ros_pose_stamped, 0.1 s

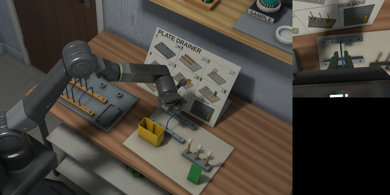R 597 -443 114, 32 -6 -95, -8 -100 4, 17. Base. Camera -339 -870 1429, 54 33 -77, 56 -83 4
pose: {position: {x: 0.5965, y: -0.4432, z: 0.1145}, orientation: {x: 0.986, y: -0.037, z: 0.164, w: 0.024}}
gripper: {position: 0.0167}
base: {forward: 0.0000, left: 0.0000, turn_left: 0.000}

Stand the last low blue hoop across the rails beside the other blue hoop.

pose: {position: {x: 0.5966, y: -0.4442, z: 0.0979}, orientation: {x: 0.986, y: -0.032, z: 0.164, w: 0.027}}
gripper: {position: 0.0173}
base: {forward: -0.0001, left: 0.0002, turn_left: 0.000}
